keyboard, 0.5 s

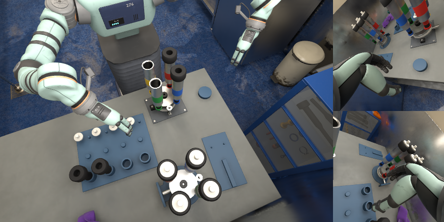R -158 516 195, 0 100 0, 87 0 -49, 70, tips 12 -2 104, 20 81 105, 5 80 105. L 264 575 498, 0 100 0, 42 0 91, 43, tips 13 -11 104, 20 -67 105, 5 -67 105. Base. Camera 1578, -2 91 42, 100 2 0

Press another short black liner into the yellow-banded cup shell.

R> a64 f58 s76 e4 x1
